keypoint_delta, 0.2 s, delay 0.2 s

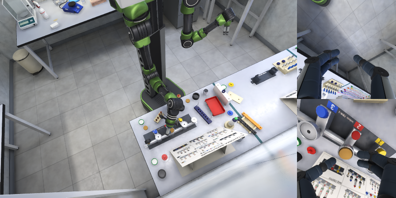R 47 1108 361, 5 99 -12, 47 8 88, 45, tips 0 -32 129, 12 31 130, -12 31 131. L 573 1011 1192, 19 98 5, 31 -11 94, 34, tips 0 26 145, 12 -25 146, -12 -25 146. Base. Camera 1218, -9 87 48, 99 10 0

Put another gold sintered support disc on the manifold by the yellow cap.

R537487560505501500495499514t500500500i500501500m500501500 L500500500499501496502500504t500500500i500499500m500500500 B500500500
